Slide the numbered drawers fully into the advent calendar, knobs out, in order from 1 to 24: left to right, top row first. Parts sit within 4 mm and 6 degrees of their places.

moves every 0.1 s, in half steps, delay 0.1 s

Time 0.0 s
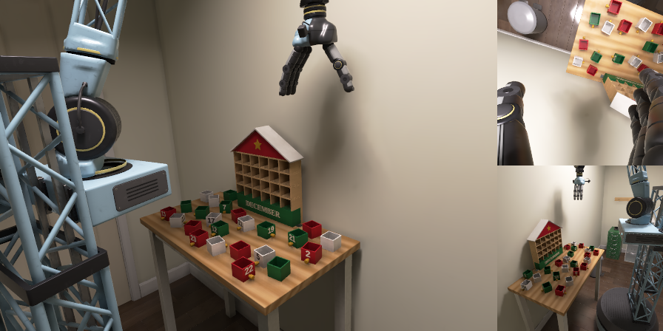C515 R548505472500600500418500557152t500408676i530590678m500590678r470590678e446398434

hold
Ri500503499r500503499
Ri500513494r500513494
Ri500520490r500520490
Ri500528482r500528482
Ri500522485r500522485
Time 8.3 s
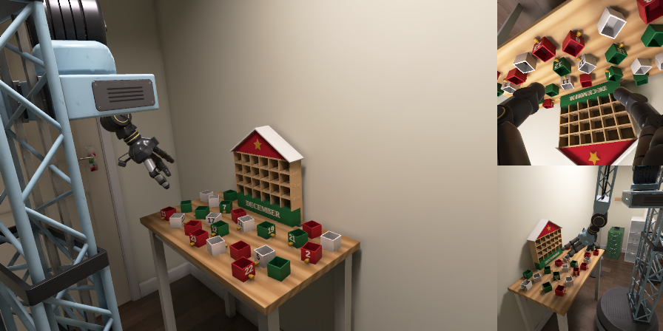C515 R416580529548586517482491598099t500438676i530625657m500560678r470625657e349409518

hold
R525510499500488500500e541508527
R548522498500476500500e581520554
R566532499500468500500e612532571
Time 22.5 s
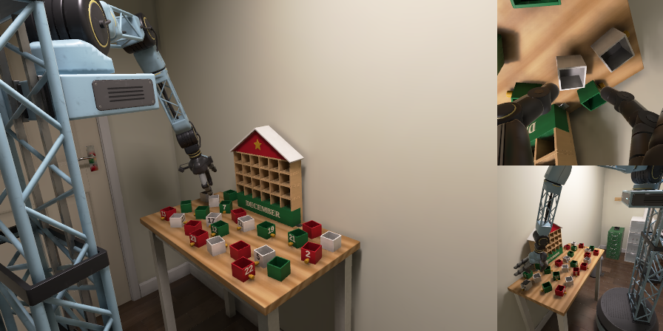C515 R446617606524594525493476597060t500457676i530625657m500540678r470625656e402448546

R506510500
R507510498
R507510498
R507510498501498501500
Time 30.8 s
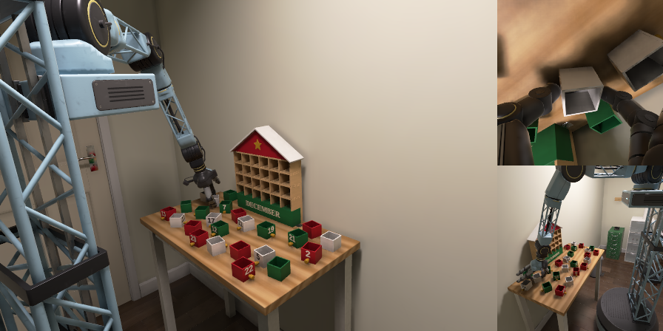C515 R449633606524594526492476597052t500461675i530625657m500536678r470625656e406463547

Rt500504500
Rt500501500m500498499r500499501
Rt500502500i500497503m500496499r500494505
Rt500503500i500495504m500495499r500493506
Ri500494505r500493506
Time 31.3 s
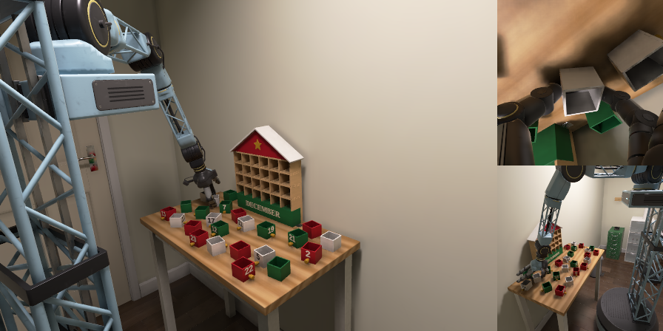C515 R449633606524594526492476597049t500462676i530624658m500534678r470622659e406463547

Ri500495504r500493506
Ri500494505r500493505
hold
R500484500t500505499i500495504m500492499r500496502
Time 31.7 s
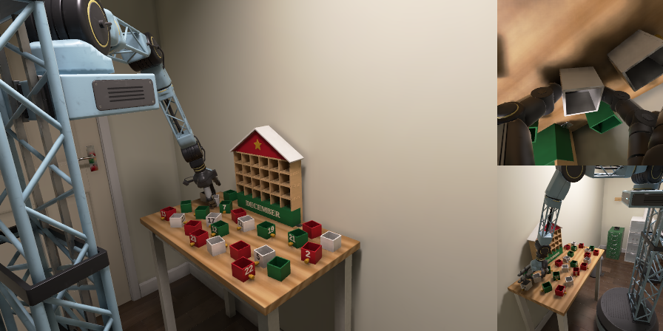C515 R449633606524594525492476597049t500462676i530617664m500534678r470613666e406463547

R500456500t500506499i500495503m500491498r500493505
R499426501500502500500i500495503m500491498r500492505
R497412500500504500500t500507498i500494504m500491498r500492505
R494420500497520500500i500492505r500493504
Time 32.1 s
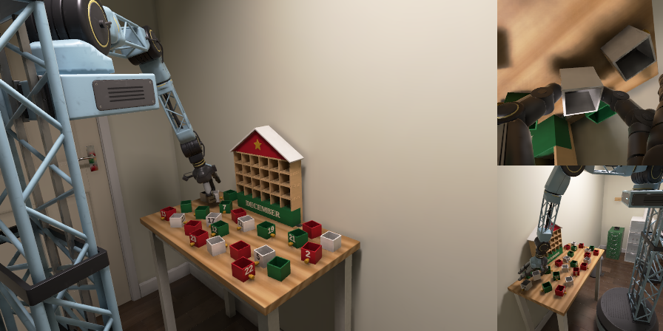C515 R448623606524594526493475597048t500462676i530610668m500533678r470606671e405451546

R490442502497546500500i500492505r500493504
R483468503497568500500
R479488505500576500500i500496502r500496502
R480500504499576499500
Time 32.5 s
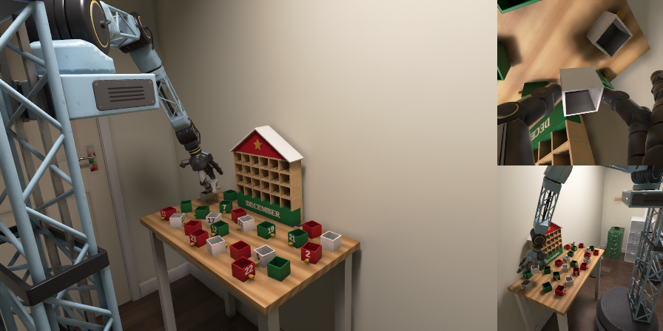C515 R446612606531594515526476594047t500463676i530602673m500533678r470599675e392449545

R483504501499576499500i500497501r500498501
R483502503499576499500i500497501r500498501
R483502503499574499500
R483502503499574499500i500496502
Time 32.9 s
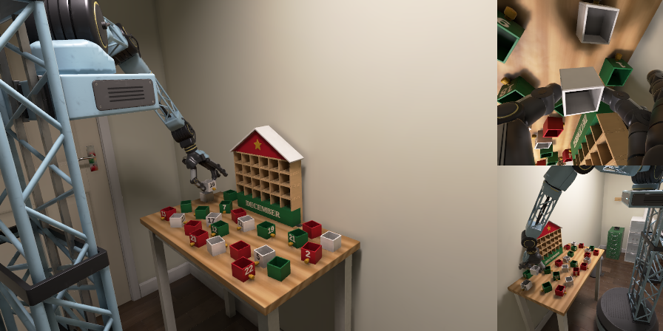C515 R443612607534594497571476566047t500463676i530598675m500533678r470596676e382460544

R486502503500574500500
R486502503500574500500
R487502502499574501500
R487502502499574501500
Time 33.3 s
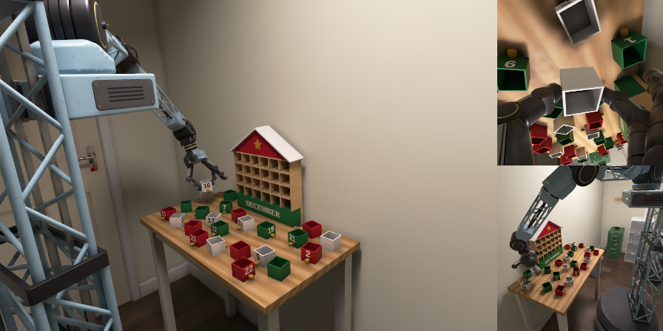C515 R439613607528594480595476520047t500463676i530595676m500533678r470596676e385470544

R490502502500574500500
R489506500500574500500
R490512502499574501500
R492528500499562501500
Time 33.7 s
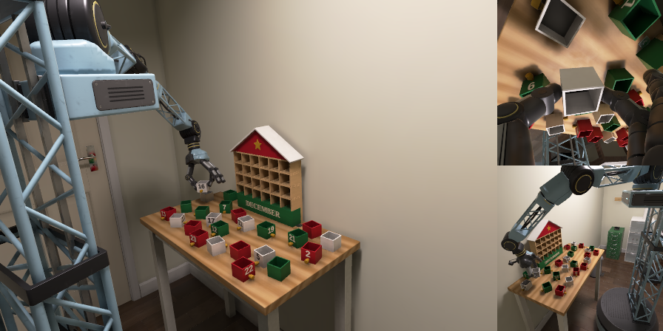C515 R436614607514594469592476469047t500463676i530595677m500533678r470596676e393478545

R496546499500542503500
R496558499501524501500
R500562500
R501560501
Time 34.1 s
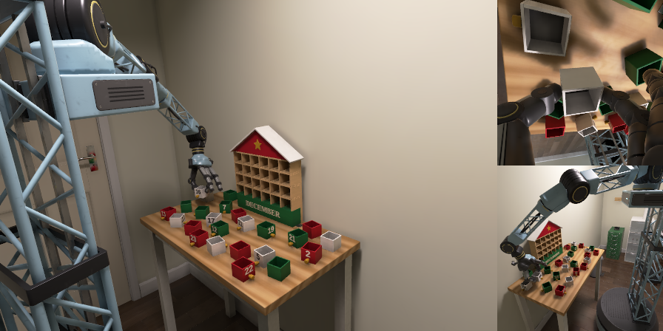C515 R435623607504594466580476445047t500463676i530595677m500533678r470596676e401490544

R501556499
R500542500
hold
R500504500
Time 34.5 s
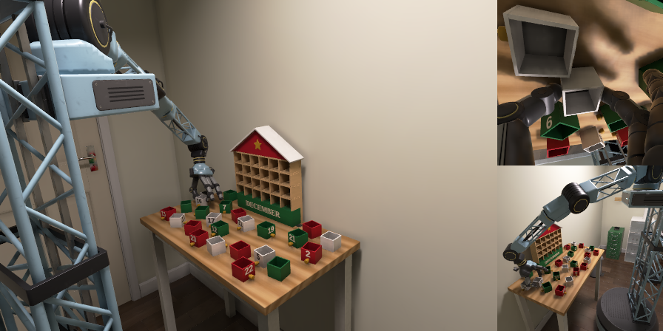C515 R435634607504594466580476445047t500463675i530595677m500533678r470596676e405500542

hold
hold
Rt500503499m500495499
Rt500499500m500499500
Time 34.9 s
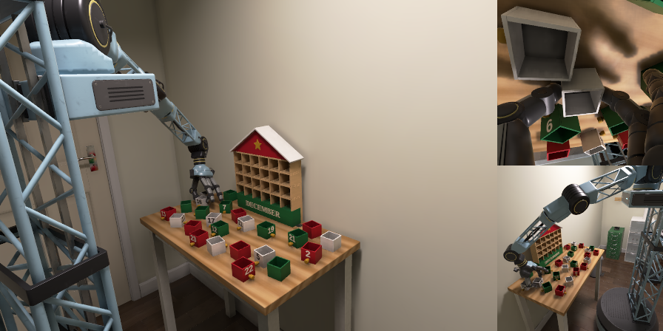C515 R435634607504594466580477445047t500463675i530595677m500533678r470596676e405499542

Rm500501500
hold
Rt500499500m500501500
Rm500501500
Rt500495500i500502499m500505500r500502499
Rt500495500i500515491m500506500r500515492
Ri500517491r500520487
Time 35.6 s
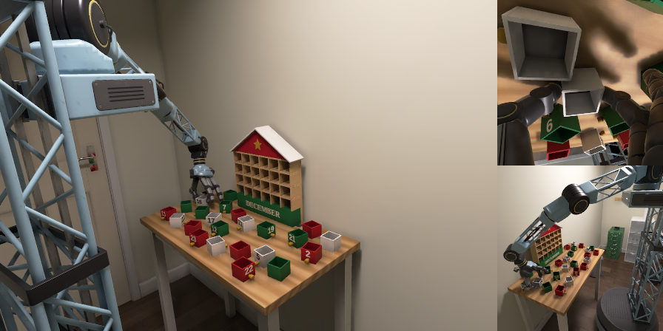C515 R435634607504594466580477445054t500460675i530596676m500537678r470597676e405499542

Rt500498500i500517490m500502500r500520487
Rt500499501i500516489r500515488
Ri500511491r500510492
Rt500499501i500509492r500506495
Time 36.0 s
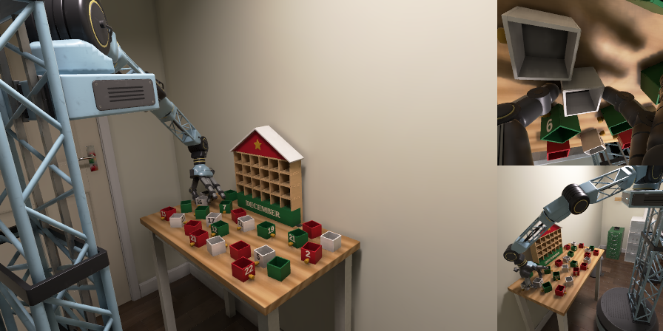C515 R435633607504594466580477445059t500458676i530618663m500540678r470619661e405499542

Ri500504496
hold
R500484500t500498500m500501500r500501499
R500454500
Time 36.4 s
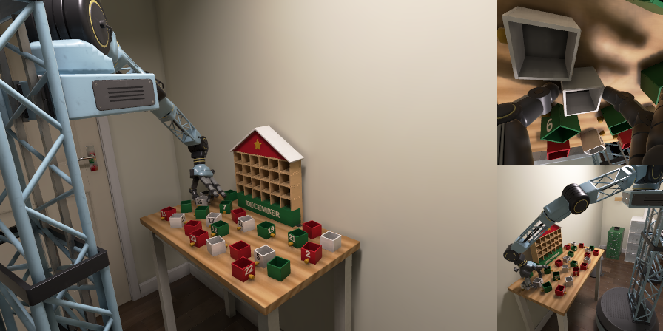C515 R435633607504594466580477445059t500458676i530619662m500540678r470624657e404498542

R498432493500490500500
R496428477500472503500e435400514
R493444461502452504500
R492464447502436504500t500501500
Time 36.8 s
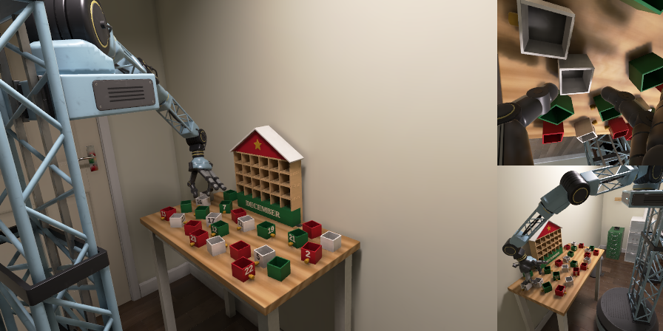C515 R435621604507594468587479455062t500456676i530620661m500541678r470625657e393478545

R492482438500426506500
R495492435500422506500
R499494442500420506500
R508492450497420506500
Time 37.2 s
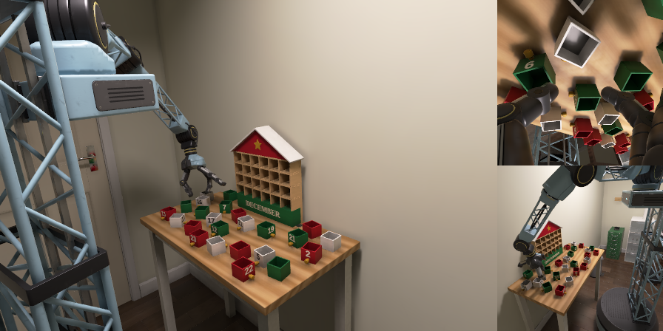C515 R434617592517595476598483505061t500457676i530620661m500541678r470625657e383461544

R523492461496422504500
R537494472496424504500
R549494483496424504500
R561492493495422506500
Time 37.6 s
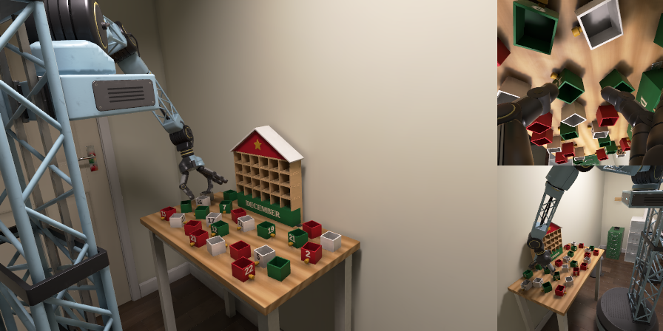C515 R439616585525596486581488558061t500457676i530620661m500541678r470625657e387451544

R569492499495422506500
R572492501494424503500
R565494503496432502500
R551496504496446502500
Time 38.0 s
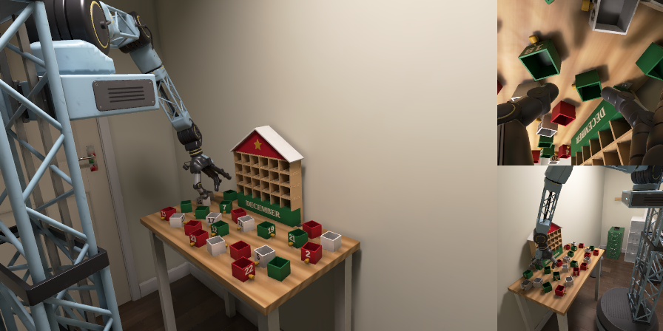C515 R452615585527596496538493592061t500457676i530620661m500541678r470625657e403445545

R537496501497464500500
R517498499499484501500
hold
hold
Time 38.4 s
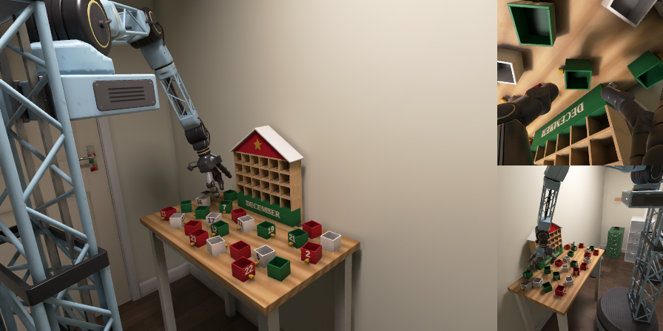C515 R459614585526596500517495598061t500457676i530620661m500541678r470625657e409443545

hold
R500502500
R503506500
R504510498
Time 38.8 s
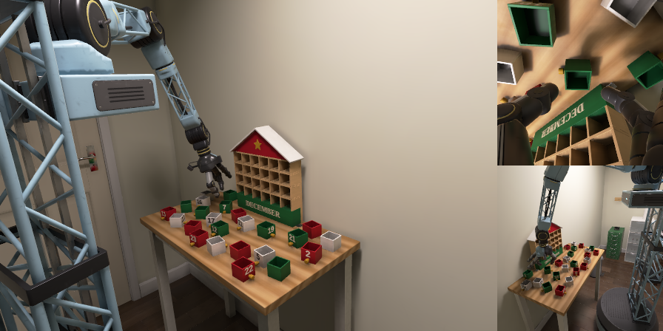C515 R459615585526596500517495598061t500457676i530620661m500541678r470625657e409444545

R506512497
R504512498
R504510498
R506510500501498499500
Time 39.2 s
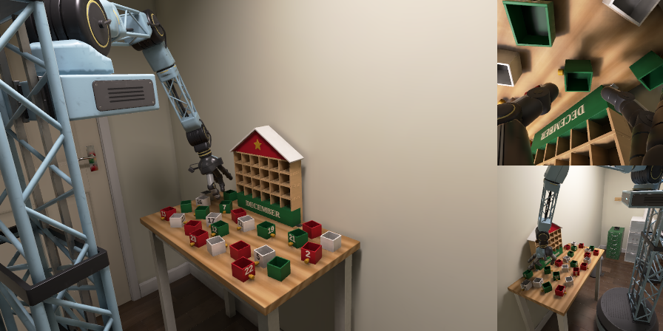C515 R459617585526596500517495598061t500457676i530620661m500541678r470625657e410446545

R506510500
R504512498
R504510498
R504510498
